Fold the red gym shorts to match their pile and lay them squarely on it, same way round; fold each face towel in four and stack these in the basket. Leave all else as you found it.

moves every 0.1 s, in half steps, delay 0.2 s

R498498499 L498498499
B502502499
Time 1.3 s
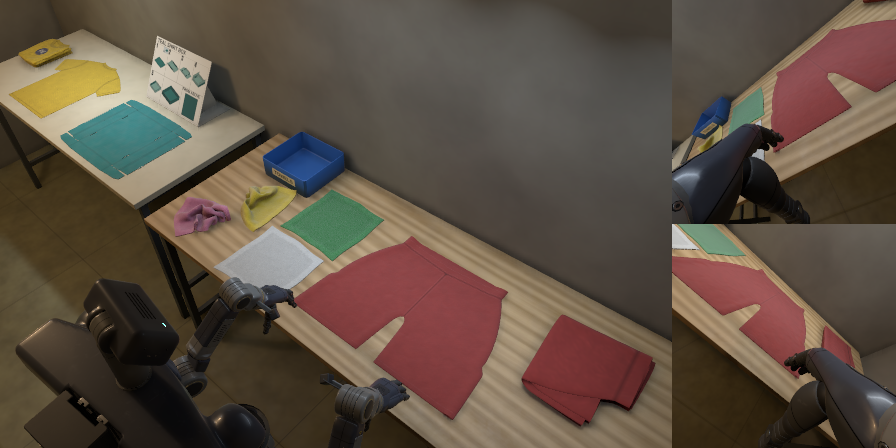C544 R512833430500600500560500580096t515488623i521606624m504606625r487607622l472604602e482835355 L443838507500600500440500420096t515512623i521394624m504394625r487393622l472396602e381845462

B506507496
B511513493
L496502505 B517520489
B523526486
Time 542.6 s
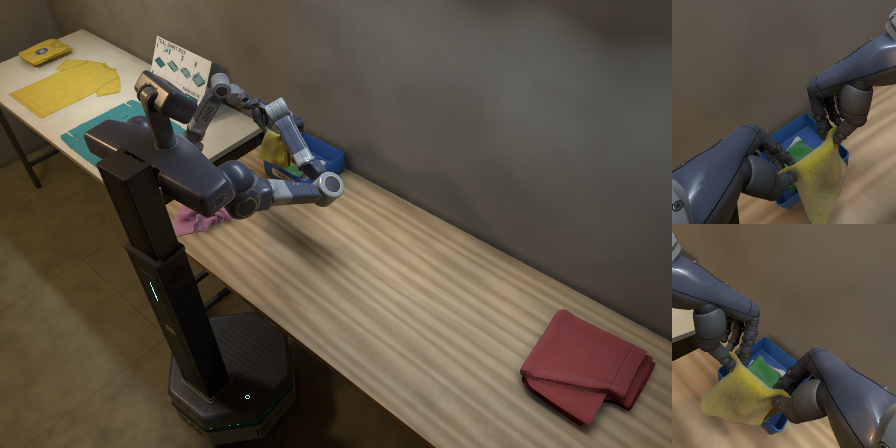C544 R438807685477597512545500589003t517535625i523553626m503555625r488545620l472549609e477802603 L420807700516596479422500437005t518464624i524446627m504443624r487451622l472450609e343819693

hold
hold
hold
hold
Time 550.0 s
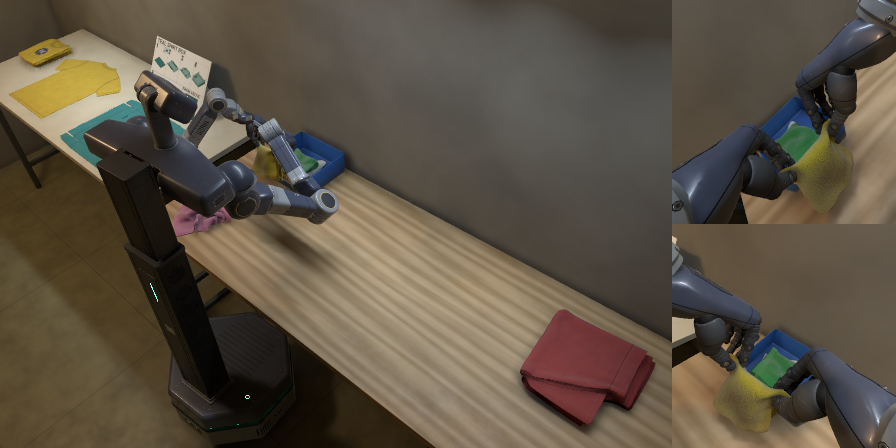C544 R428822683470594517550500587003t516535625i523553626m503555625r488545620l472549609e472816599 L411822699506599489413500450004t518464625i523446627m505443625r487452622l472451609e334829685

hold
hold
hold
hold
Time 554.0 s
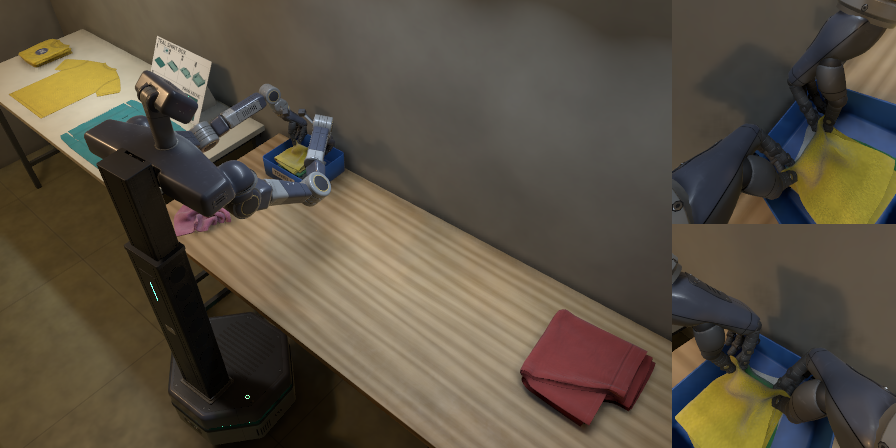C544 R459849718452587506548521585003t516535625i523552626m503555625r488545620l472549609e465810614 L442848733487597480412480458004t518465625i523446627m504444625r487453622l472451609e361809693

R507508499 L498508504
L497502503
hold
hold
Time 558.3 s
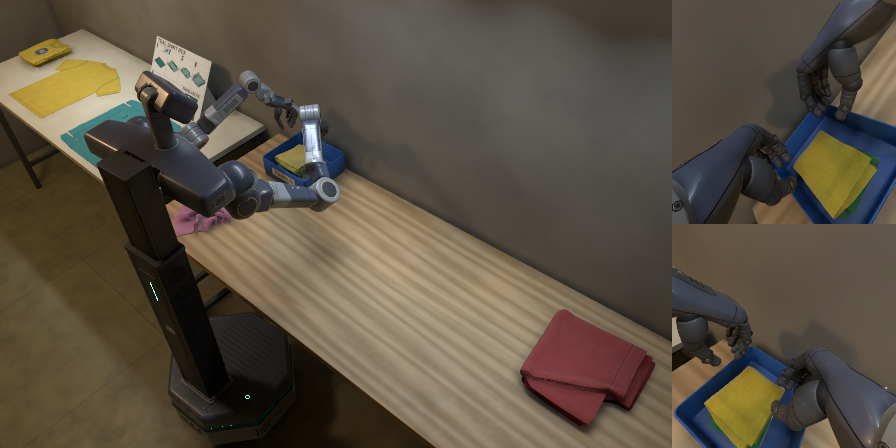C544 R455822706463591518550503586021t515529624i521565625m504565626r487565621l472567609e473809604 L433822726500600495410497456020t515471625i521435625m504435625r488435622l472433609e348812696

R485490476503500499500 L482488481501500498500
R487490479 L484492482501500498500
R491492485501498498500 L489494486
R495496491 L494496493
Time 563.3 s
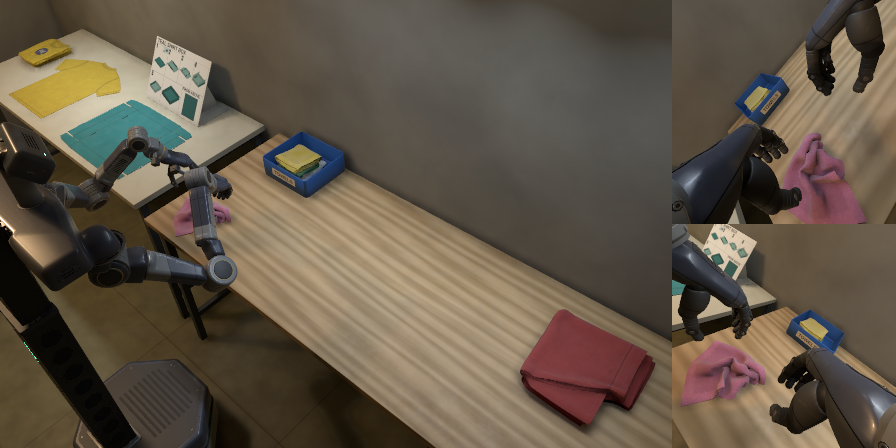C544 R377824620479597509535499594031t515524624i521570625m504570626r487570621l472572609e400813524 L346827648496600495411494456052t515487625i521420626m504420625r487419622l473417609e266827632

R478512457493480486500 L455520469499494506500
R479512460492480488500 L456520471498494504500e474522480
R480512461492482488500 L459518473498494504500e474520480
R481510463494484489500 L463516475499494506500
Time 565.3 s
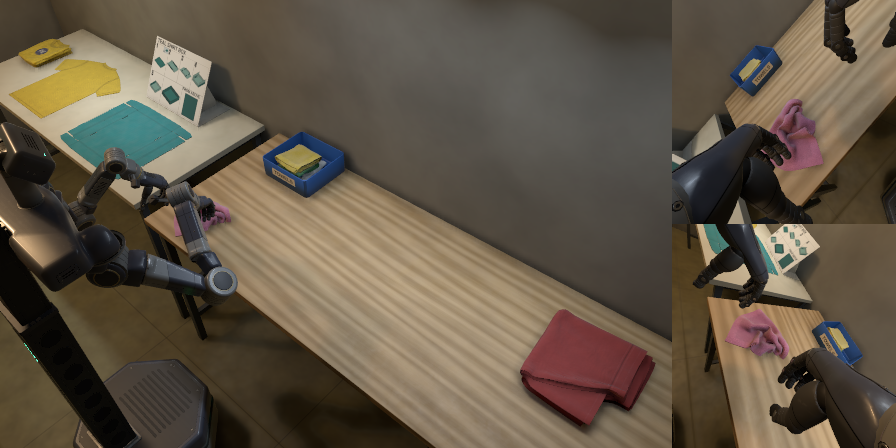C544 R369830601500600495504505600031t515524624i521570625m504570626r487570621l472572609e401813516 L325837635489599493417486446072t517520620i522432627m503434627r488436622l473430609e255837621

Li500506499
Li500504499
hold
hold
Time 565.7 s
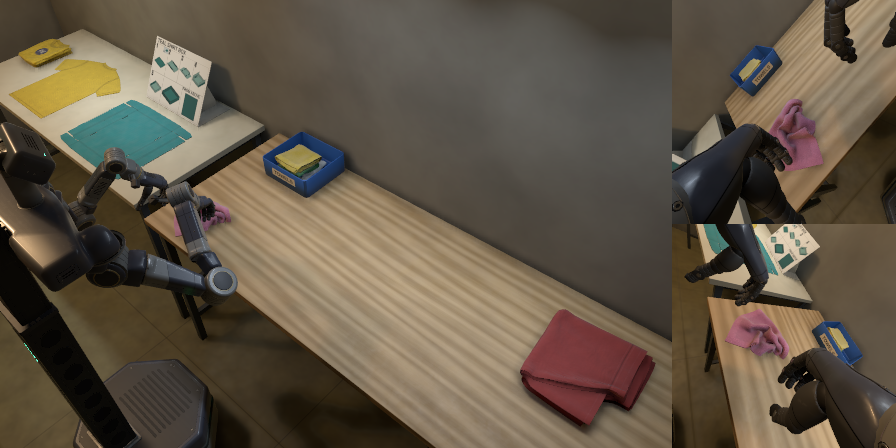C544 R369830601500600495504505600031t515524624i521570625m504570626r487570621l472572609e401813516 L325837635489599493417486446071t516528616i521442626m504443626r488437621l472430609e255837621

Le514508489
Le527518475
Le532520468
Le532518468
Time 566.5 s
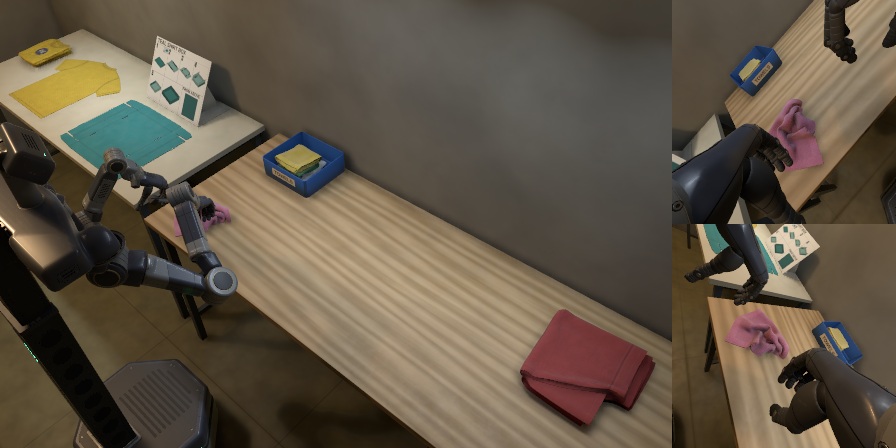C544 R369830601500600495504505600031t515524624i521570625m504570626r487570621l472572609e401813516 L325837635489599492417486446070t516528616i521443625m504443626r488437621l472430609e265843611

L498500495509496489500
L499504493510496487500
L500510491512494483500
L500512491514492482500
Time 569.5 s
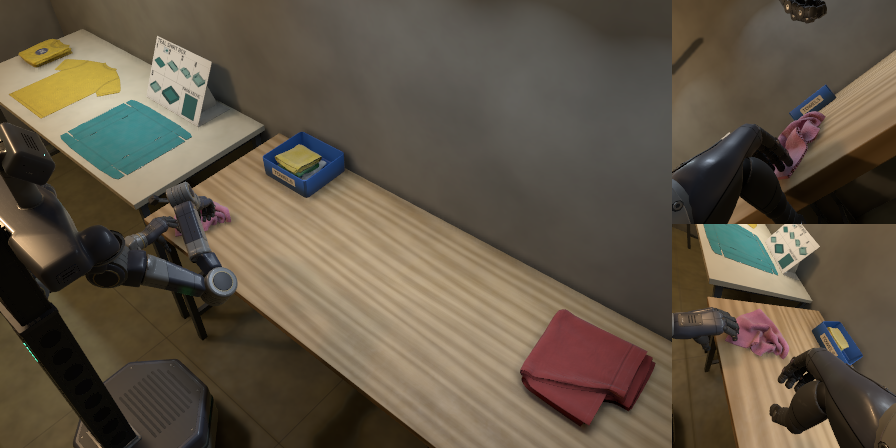C544 R369831600500600495504505600031t515524624i521570625m504570626r487570621l472572609e401813516 L333873632547572552452570447070t516528616i521443625m504442626r488437621l472430609e242839539

L490502489503500497500
L486502487503500497500
L485500485503500497500
L485500485503500497500
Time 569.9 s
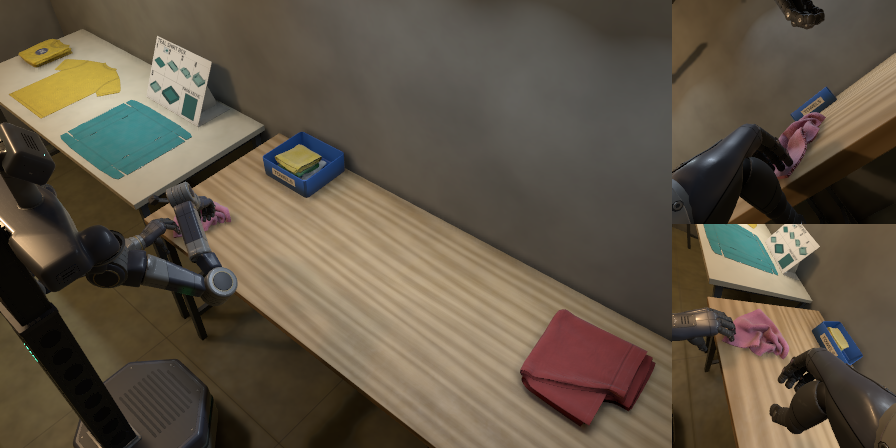C544 R369831600500600495504505600031t515524624i521570625m504570626r487570621l472572609e401813516 L331873630548569554453572449070t516528616i521443625m504442626r488437621l472430609e240838538

L486502483503500497500
L486502483502500496500
L487500485502500496500
L489500486503500497500
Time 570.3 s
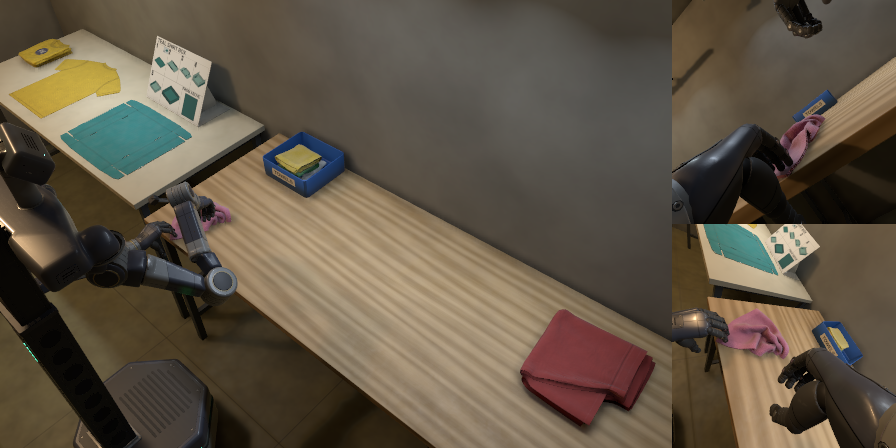C544 R369831600500600495504505600031t515524624i521570625m504570626r487570621l472572609e401813516 L328873627550567555455574450071t516528616i521443625m504442626r488437621l472430609e237836536

L488502488503500497500
L490500489503500497500
L491500490
hold
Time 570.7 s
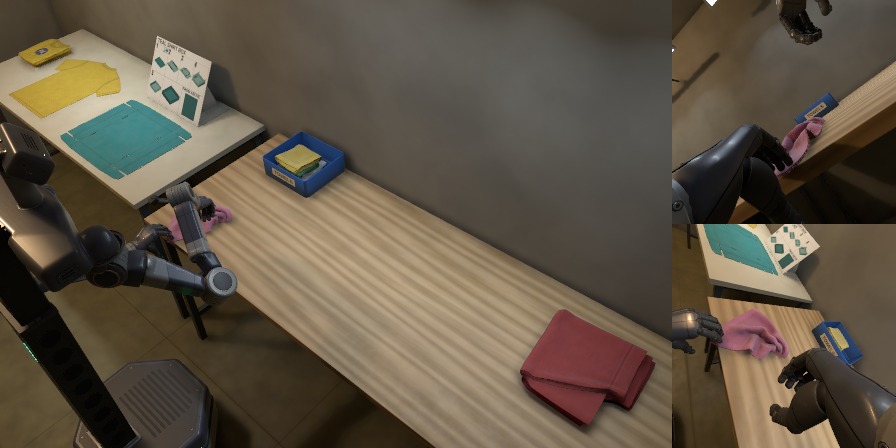C544 R369831600500600495504505600031t515524624i521570625m504570626r487570621l472572609e401813516 L326873624551565557457576452071t516528616i521443625m504442626r488437621l472430609e235834535

hold
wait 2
L496500498504500495500
L493502497508500493500
L493504497508500493500
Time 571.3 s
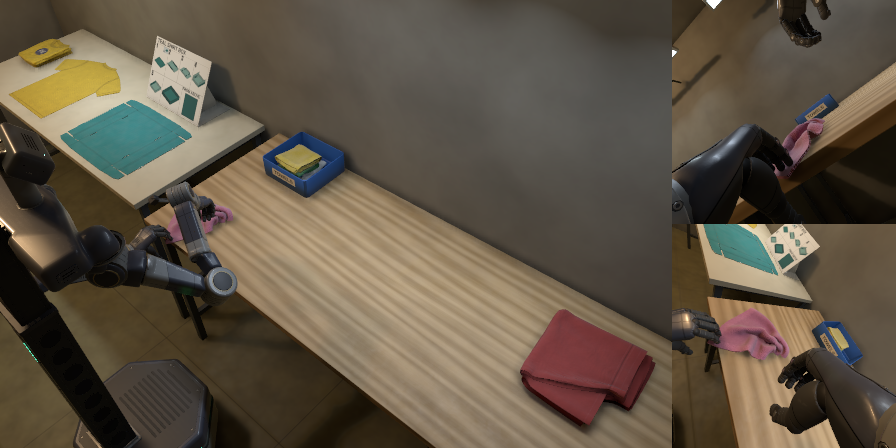C544 R369831600500600495504505600031t515524624i521570625m504570626r487570621l472572609e401813516 L326873624551564557457577453070t516528616i521443625m504442626r488437621l472430609e234833534

L495502496508500493500
hold
hold
L498500499
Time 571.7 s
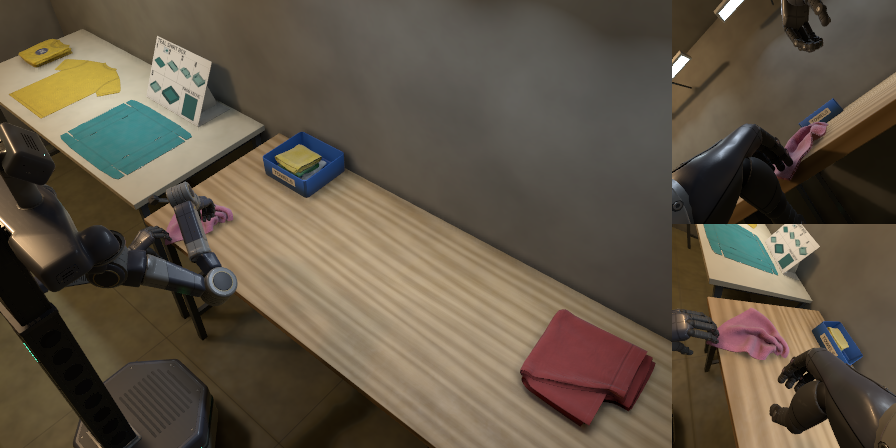C544 R369831600500600495504505600031t515524624i521570625m504570626r487570621l472572609e401813516 L325874623555558561461582457070t516528616i521443625m504442626r488437621l472430609e233834535

hold
Lt500501499
Lt499492504
Lt499482508
Lt497483506
Lt497476506
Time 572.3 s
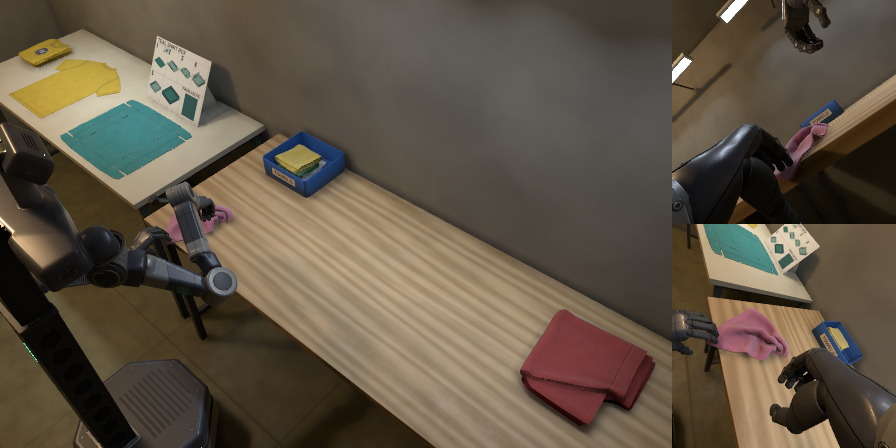C544 R369831600500600495504505600031t515524624i521570625m504570626r487570621l472572609e401813516 L325874623555558561461582457067t516525618i521443625m504442626r488437621l472430609e233834535

Lt496470505
Lt498473503
Lt500473501
Lt503473498
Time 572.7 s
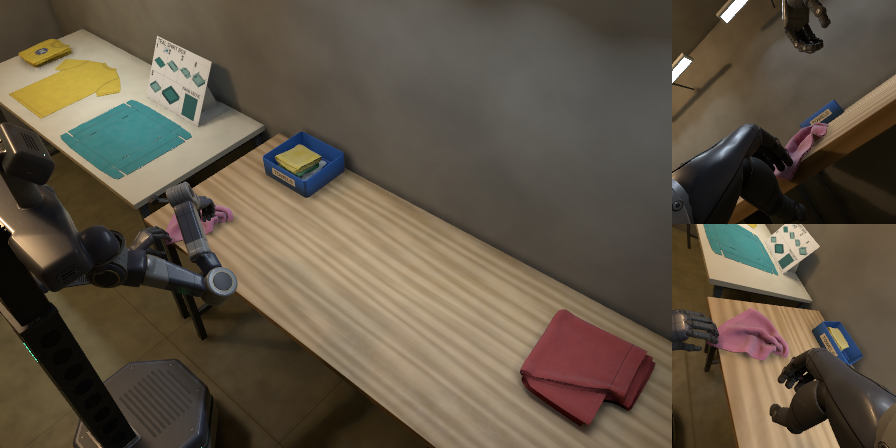C544 R369831600500600495504505600031t515524624i521570625m504570626r487570621l472572609e401813516 L325874623555558561461582457036t512494626i521443625m504442626r488437621l472430609e233834535

Lt504474496
hold
Lt502491498
hold
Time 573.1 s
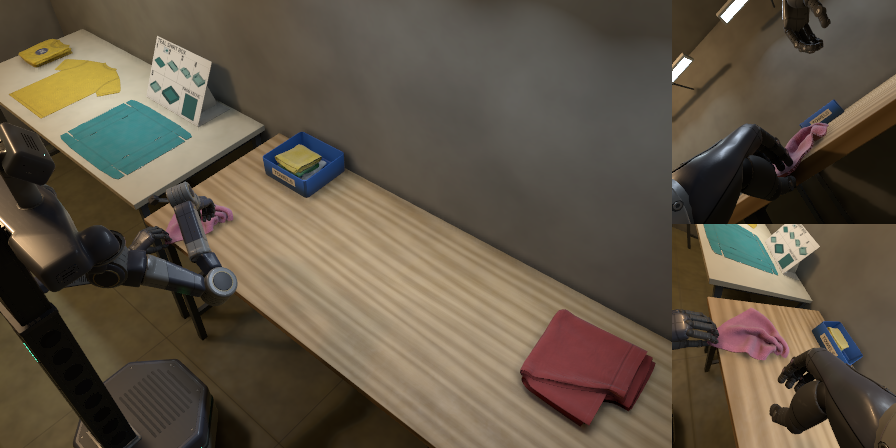C544 R369831600500600495504505600031t515524624i521570625m504570626r487570621l472572609e401813516 L325874623555558561461582457004t515462624i521443625m504442626r488437621l472430609e233834535

hold
L498498499t500499501i500504500m500506499r500504500l500504500
L500496500499500502500t500497500i500505500m500507499r500505500l500505500
L500496500t500496500i500506500m500507499l500505500
Lt500494500i500507499m500508499r500505500l500505500
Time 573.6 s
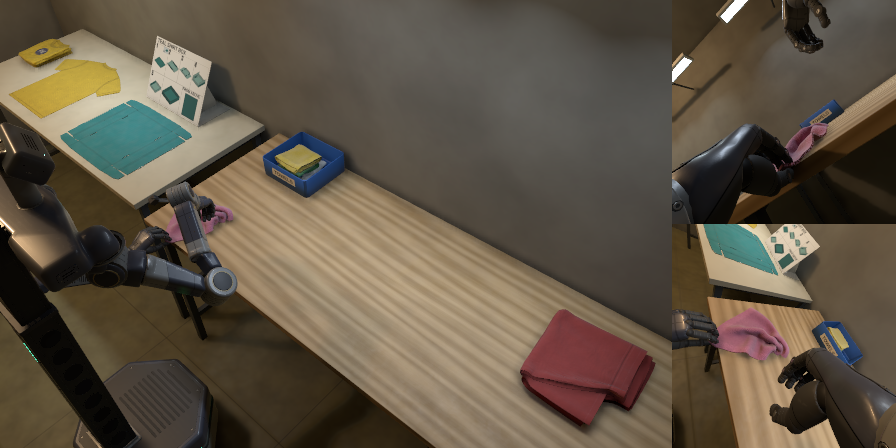C544 R369831600500600495504505600031t515524624i521570625m504570626r487570621l472572609e401813516 L325874623555558561461582457002t515460625i521443626m504443626r488439622l472432609e233834535

Lt500498499i499508498m500503498r500505500l500506500
Lt500496498i499507498m500504498r500506500l500507500
Lt501483494i499511496m500508496r500508500l500513500
Lt503471488i498516494m501511495
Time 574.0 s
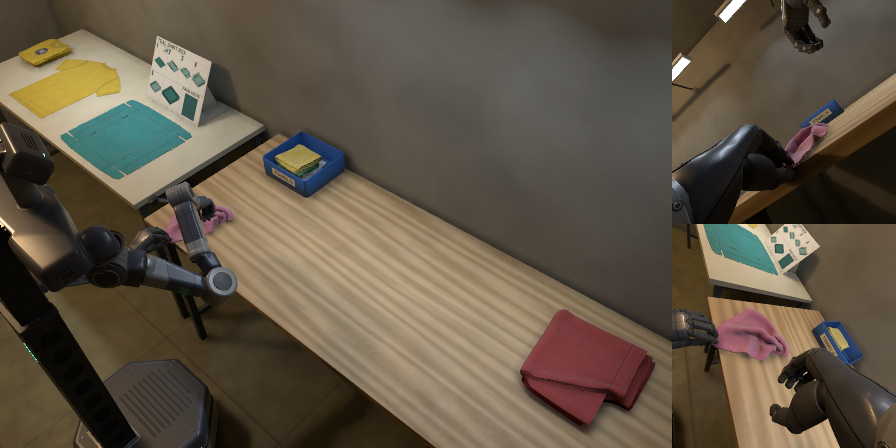C544 R369831600500600495504505600031t515524624i521570625m504570626r487570621l472572609e401813516 L325873623554558561461581457001t515461626i521446627m504445627r488446622l472439609e233834535

Lt504463483i498520491m501513494
hold
Lr500501500
Lt505466483
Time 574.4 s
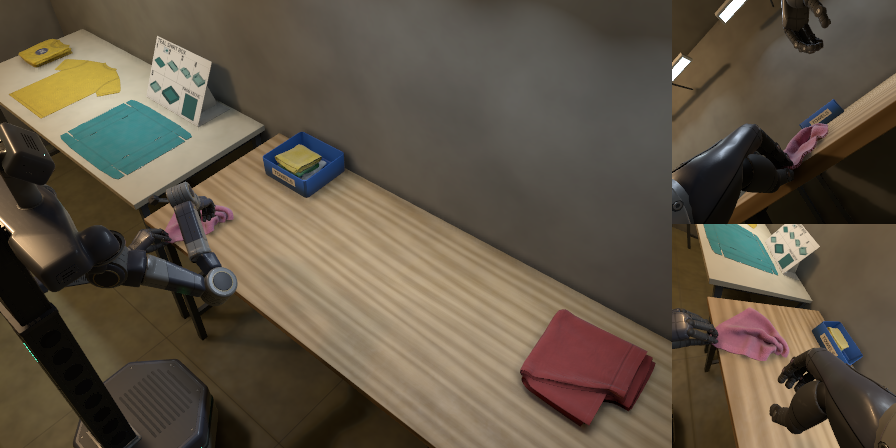C544 R369831600500600495504505600031t515524624i521570625m504570626r487570621l472572609e401813516 L325873623554558561461581457000t514459625i520447626m504446627r488452622l472451609e233834535

L498498499497500501500
L497486501497500503500
L499472502496500505500
L501460503494500504500
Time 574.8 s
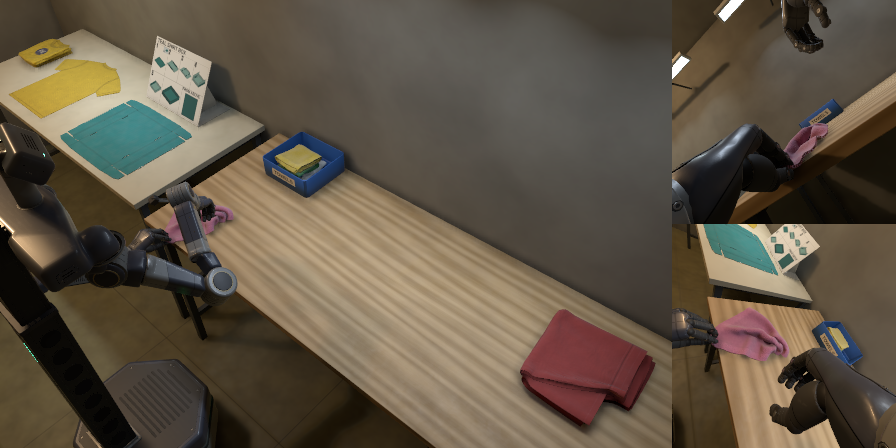C544 R369831600500600495504505600031t515524624i521570625m504570626r487570621l472572609e401813516 L325872623554560560460580456000t514459625i520446627m503446627r487453622l472451609e233833535

L502454501493500506500
L501448503492500507500
L502444505492500507500
L504440506491502505500
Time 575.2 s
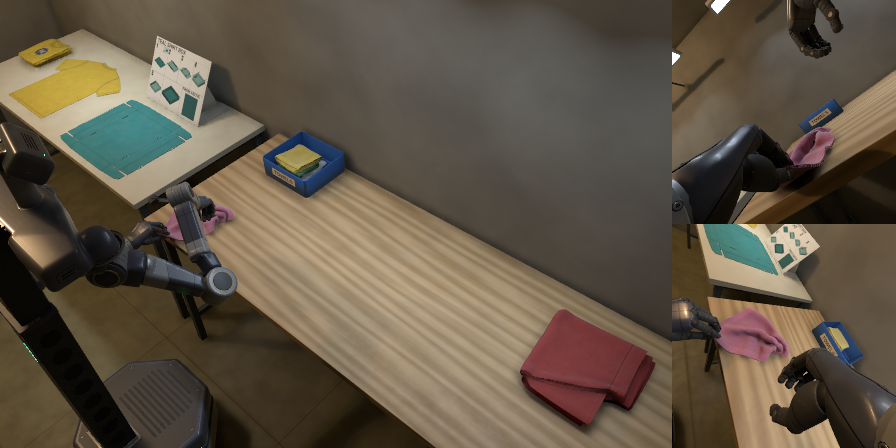C544 R369831600500600495504505600031t515524624i521570625m504570626r487570621l472572609e401813516 L325862624551565556456576452000t514459625i520446627m503446627r488453622l472451609e233831531

L506436507491502505500
L507434510490502507500
L510430511489502506500
L514426513489502506500e543530517
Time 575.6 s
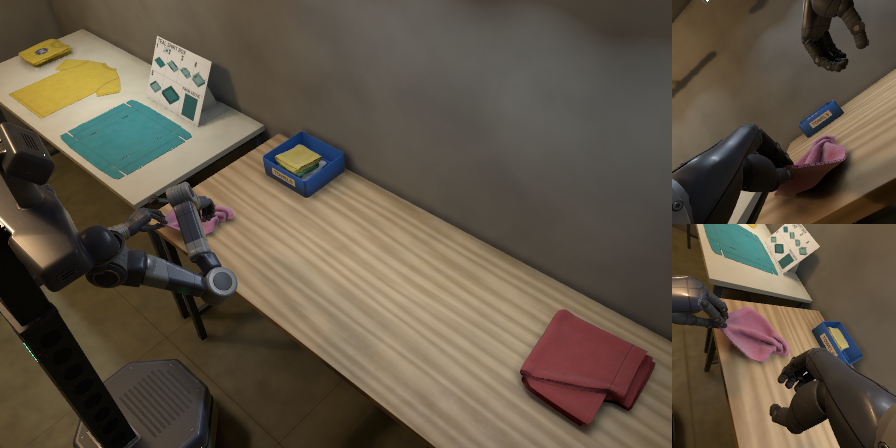C544 R369831600500600495504505600031t515524624i521570625m504570626r487570621l472572609e401813516 L327849625548572551452570447000t515459625i520446627m503446627r488453622l472451609e236831530

L513426515488502508500e541546545
L512424516488502508500e542562578
L512422516489502506500e548568609
L511430514489502506500e546562632
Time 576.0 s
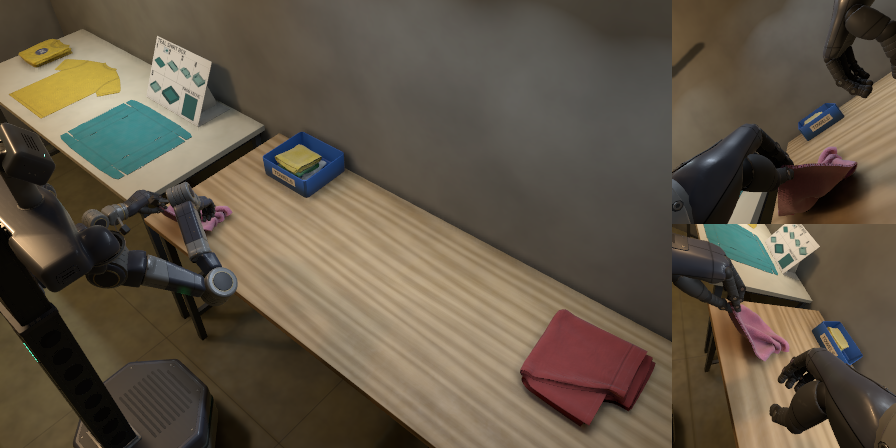C544 R369831600500600495504505600031t515524624i521570625m504570626r487570621l472572609e401813516 L331830629544579542447561441000t515458625i520446627m503446627r488453622l472451609e245840539

L510440511491504505500e536550654
L509444510492504503500
L507446510492504503500
L507446510494502504500e525480689
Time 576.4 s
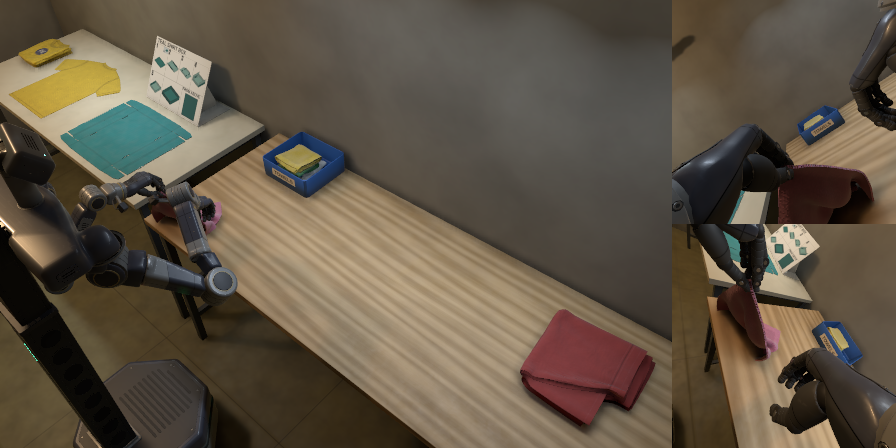C544 R369831600500600495504505600031t515524624i521570625m504570626r487570621l472572609e401813516 L333818631543583537444556439000t515458625i520446627m503446627r488453622l472451609e254851573

L510442511494502504500e535456682
L511436514494504504500
L514428513494504504500
L514426513492504503500
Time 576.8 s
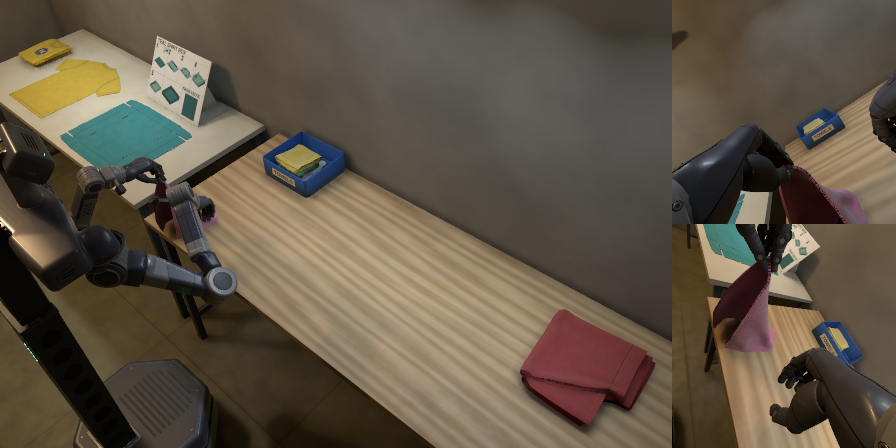C544 R369831601500600495504505600031t515524624i521570625m504570626r487570621l472572609e401813516 L335806634541585531441552438000t515458625i520446627m503446627r488453622l472451609e261843611

L512428512492504503500
L512434512495502502500
L512438512495502502500
L510442511495504502500
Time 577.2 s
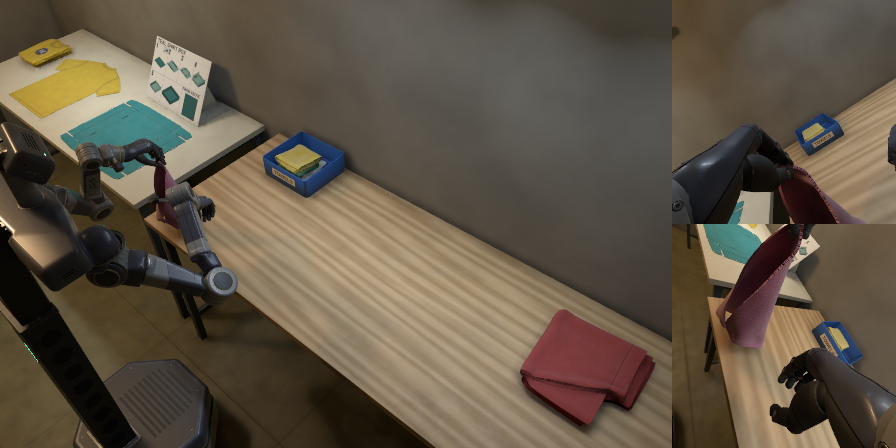C544 R369831601500600495504505600031t515524624i521570625m504570626r487570621l472572609e401813516 L338790637540588526438546436000t515458625i520446627m503447627r488453622l472451609e275826631

L509446509495504502500
L509452509495502502500e517446530
L507458508e501448531
L506464507497502501500e491452529
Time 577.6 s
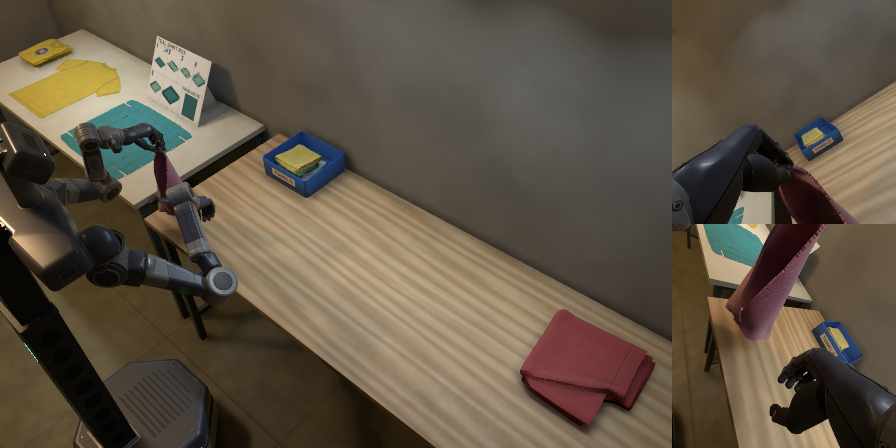C544 R369831600500600495504505600031t515524624i521570625m504570626r487570621l472572609e401813516 L341779639539590520436542436000t515458625i520446627m503447627r488453622l472451609e282813638

L505472504e490464522
Le493482510
hold
L498498499
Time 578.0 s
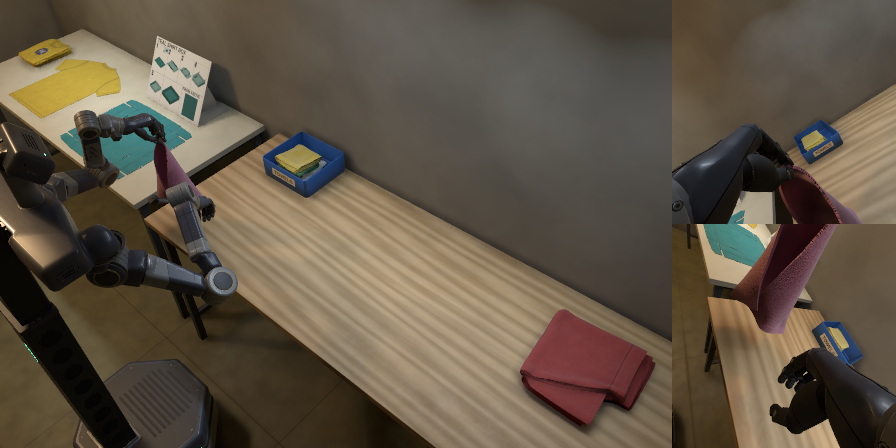C544 R369831601500600495504505600031t515524624i521570625m504570626r487570621l472572609e401813516 L342773641538590519435541436000t515458625i520446627m503447627r488453622l472451609e280805643

hold
hold
hold
hold
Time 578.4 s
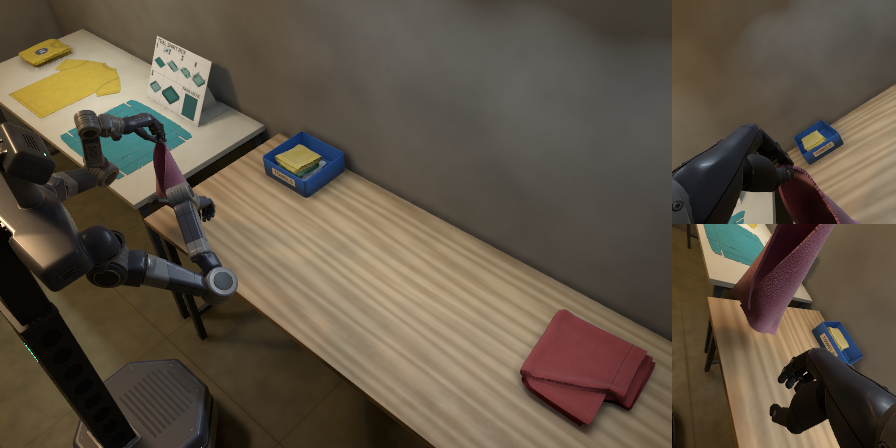C544 R369831601500600495504505600031t515524624i521570625m504570626r487570621l472572609e401813516 L342773641539590519435541436000t515458625i520446627m503447627r488453622l472451609e280805643

hold
hold
hold
hold
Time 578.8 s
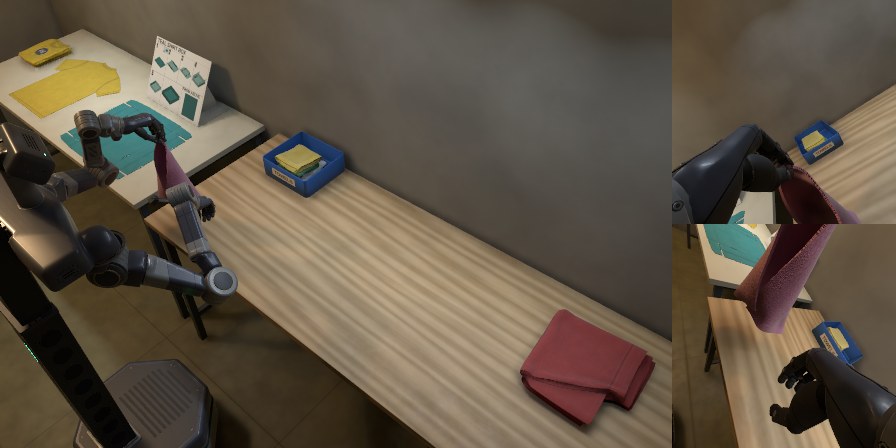C544 R369831601500600495504505600031t515524624i521570625m504570626r487570621l472572609e401813516 L342773641539590519435541436000t515458625i520446627m503447627r488453622l472451609e280805643

hold
hold
hold
hold
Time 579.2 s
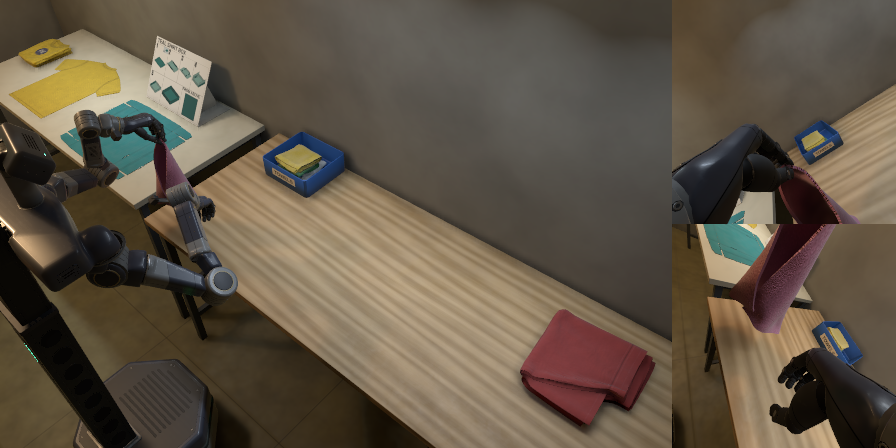C544 R369831601500600495504505600031t515524624i521570625m504570626r487570621l472572609e401813516 L342773641539590519435541436000t515458625i520446627m503447627r488453622l472451609e280805643

hold
hold
hold
hold
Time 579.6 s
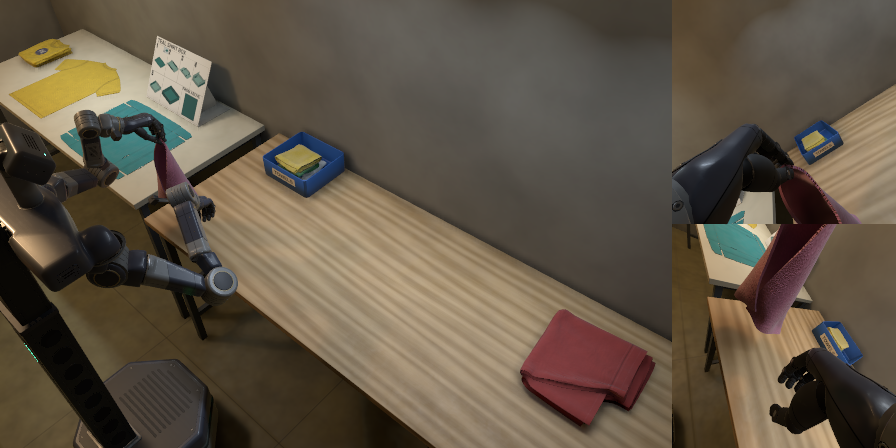C544 R369831601500600495504505600031t515524624i521570625m504570626r487570621l472572609e401813516 L342773641539590519435541436000t515458625i520446627m503447627r488453622l472451609e280805643

hold
hold
hold
hold
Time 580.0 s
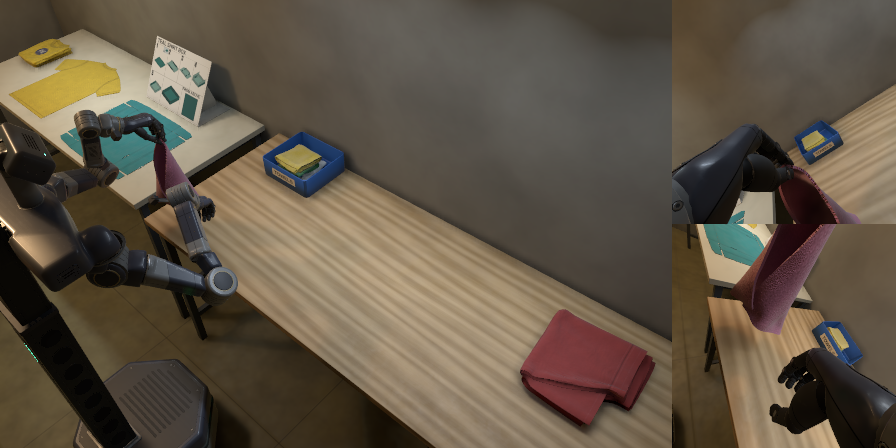C544 R369831601500600495504505600031t515524624i521570625m504570626r487570621l472572609e401813516 L342773641539590519435541436000t515458625i520446627m503447627r488453622l472451609e280805643

hold
hold
hold
hold
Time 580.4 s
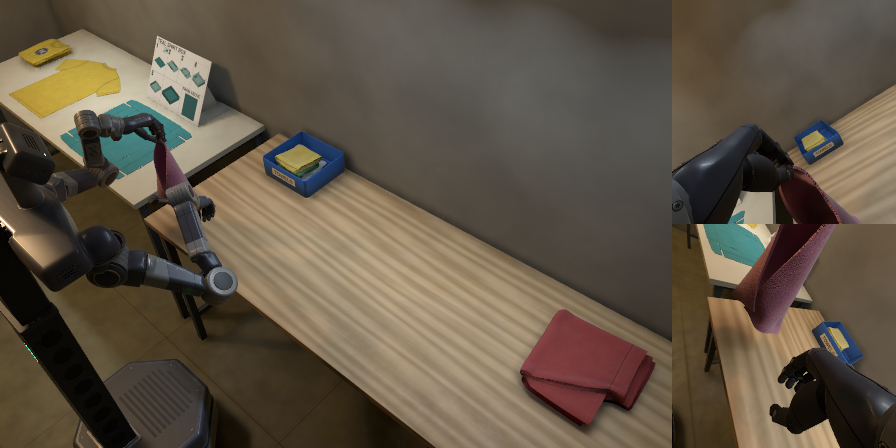C544 R369831601500600495504505600031t515524624i521570625m504570626r487570621l472572609e401813516 L342773641539590519435541436000t515458625i520446627m503447627r488453622l472451609e280805643

hold
hold
hold
hold
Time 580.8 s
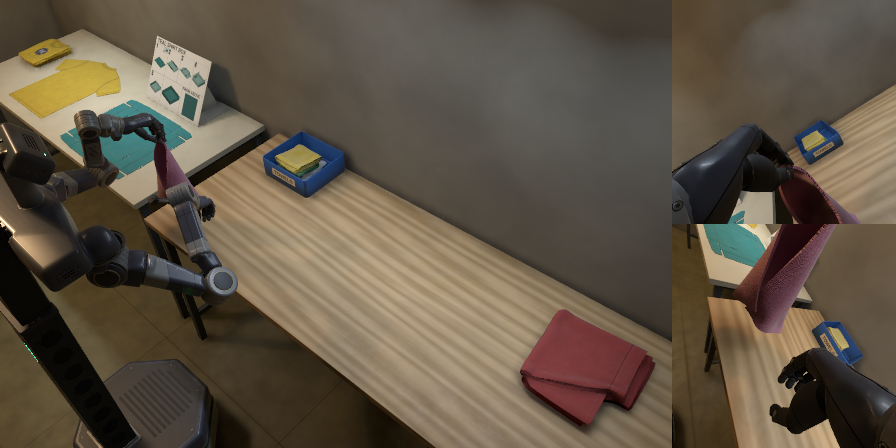C544 R369831601500600495504505600031t515524624i521570625m504570626r487570621l472572609e401813516 L342773641539590519435541436000t515458625i520446627m503447627r488453622l472451609e280805643

hold
hold
hold
hold
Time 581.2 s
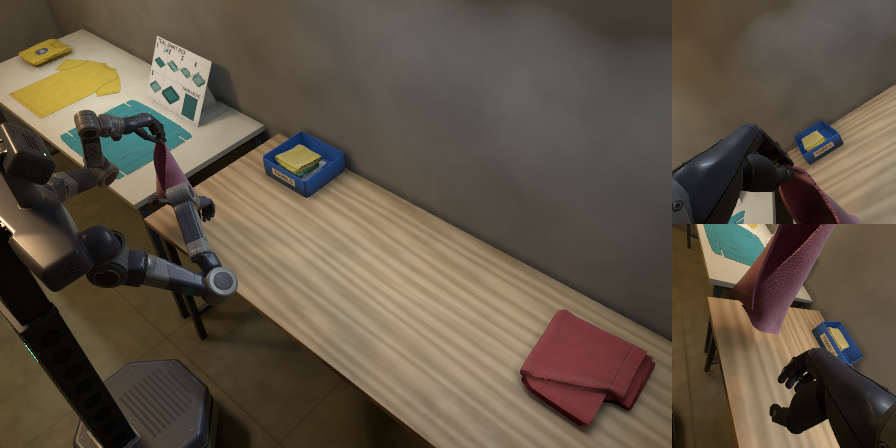C544 R369831601500600495504505600031t515524624i521570625m504570626r487570621l472572609e401813516 L342773641539590519435541436000t515458625i520446627m503447627r488453622l472451609e280805643

hold
hold
hold
hold
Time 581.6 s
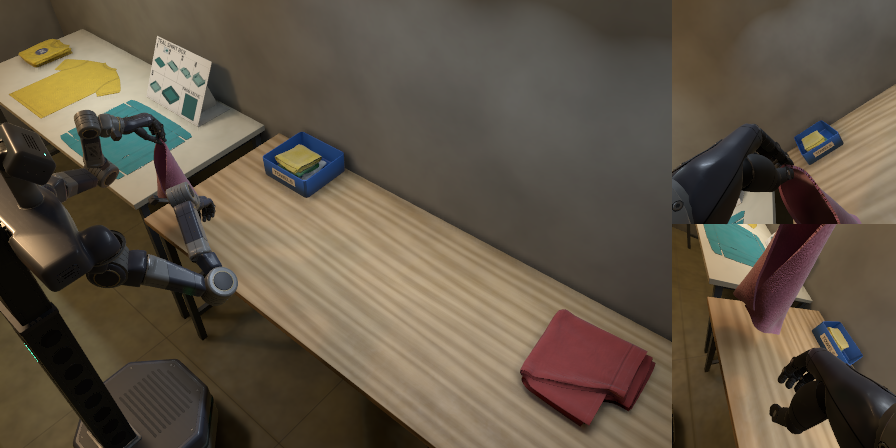C544 R369831601500600495504505600031t515524624i521570625m504570626r487570621l472572609e401813516 L342773641539590519435541436000t515458625i520446627m503447627r488453622l472451609e280805643

hold
hold
hold
hold
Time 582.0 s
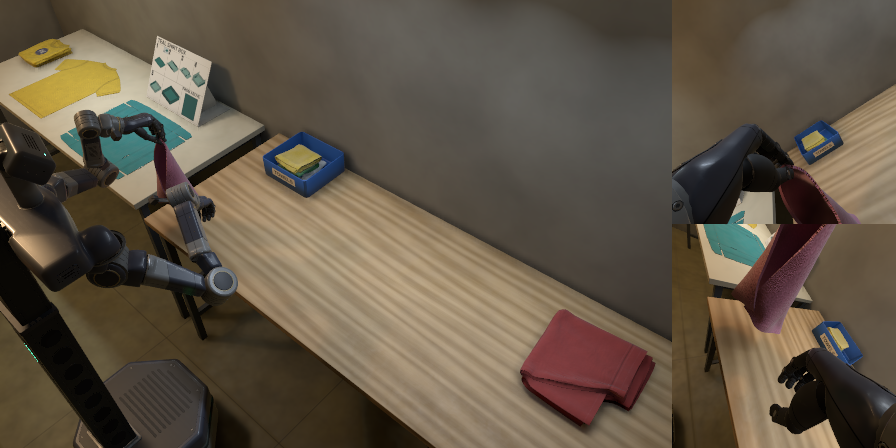C544 R369831601500600495504505600031t515524624i521570625m504570626r487570621l472572609e401813516 L342773641539590519435541436000t515458625i520446627m503447627r488453622l472451609e280805643

hold
hold
R502496495501504503500t500493500i500507500m500507500r500507500l500508500 L502498501
R506494492504508506500t500492500i500508500m500508500r500508500 L506500505e489494504
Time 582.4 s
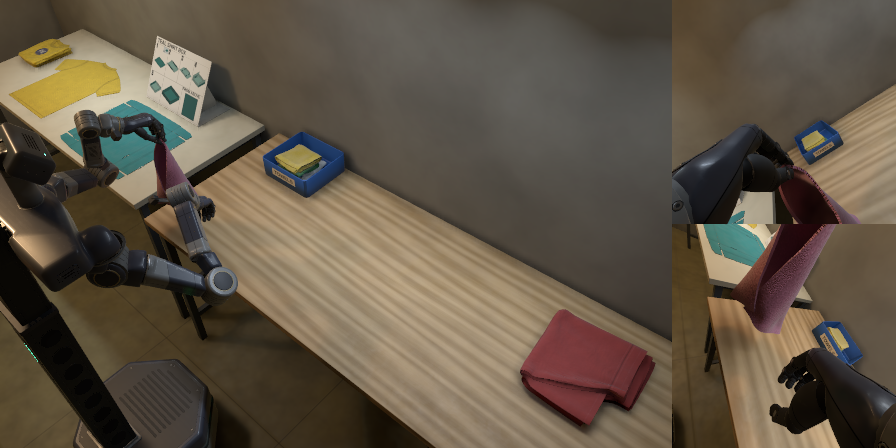C544 R369831601500600495504505600031t515524624i521570625m504570626r487570621l472572609e401813516 L342773641539590519435541436000t515458625i520446627m503447627r488453622l472451609e280805643

R507494490505510509500 L509500504e483492508
R509494489505512509500 L508498506e486492507
R509494489505514509500 L510498507
R510494487507516510500 L512500508
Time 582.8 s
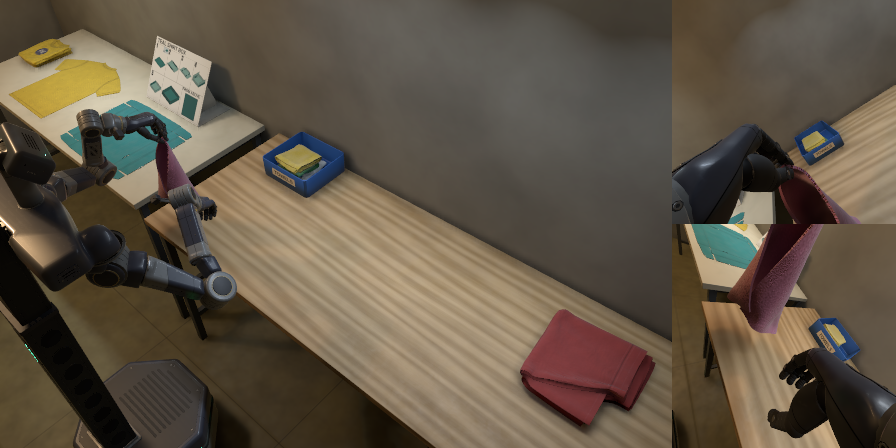C544 R370829599494600498511503599046t515516624i521577625m504578626r487578621l472580609e400816512 L344773642539590519435541436000t515458625i520446627m503447627r488453622l472451609e277803644

R510492487506516511500 L515500507
R512490488506516511500 L515498507
R510492487508518512500e491512476 L516498507
R510490487508520512500 L516498509
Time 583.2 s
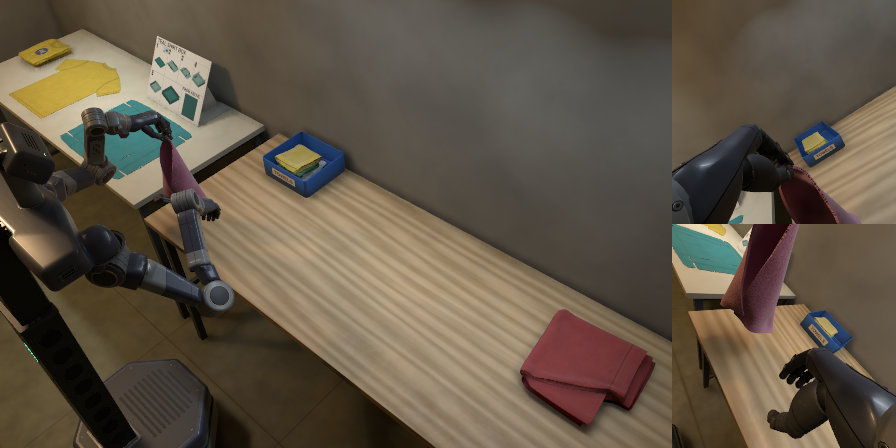C544 R373828597485599504523499597047t515516624i521578625m504578626r487578621l472580609e398819507 L348773644538590519435541436000t515458625i520446627m503447627r488453622l472451609e278803644

R510490487507520514500 L516498507
R510490487509520515500 L519498506
R510490487509522515500 L519498506
R510488487509522515500 L517498506
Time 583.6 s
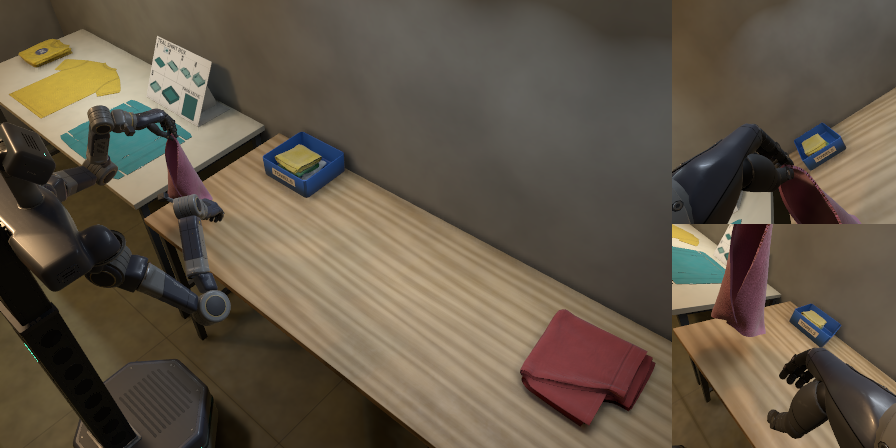C544 R375826594476596513538497592047t515516624i521578625m504578626r487578621l472580609e395823502 L352773646539590519435541436000t515458625i520446627m503447627r488453622l472451609e280803644

R509488489511522516500 L518498504
R509488491510524517500 L518498504
R506488492510524517500 L517498501
R504488491510524517500 L518500499
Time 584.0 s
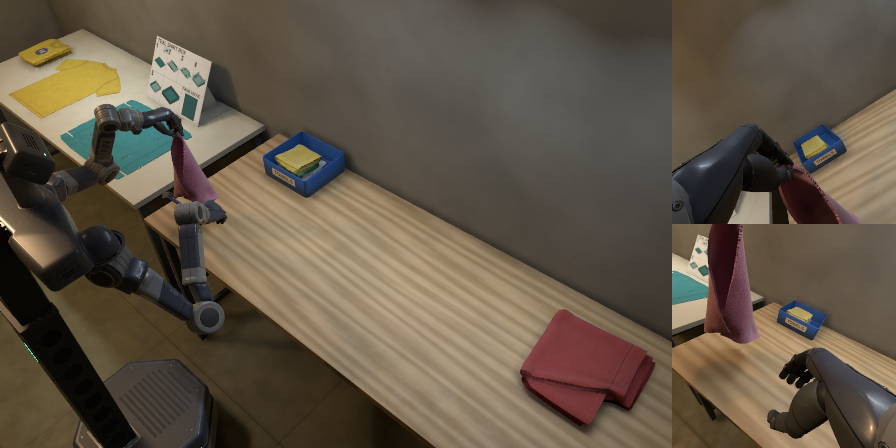C544 R377823593467591525555496584047t515516624i521578625m504578626r487578621l472580609e390828498 L357773648538590519435541436000t515458625i520446627m503447627r488453622l472451609e282802643

R503486493510526517500 L517500497
R502486495511526516500 L516498494
R500488496511524514500e476518494 L516498494
R498488495515526511500e471522491 L516498494
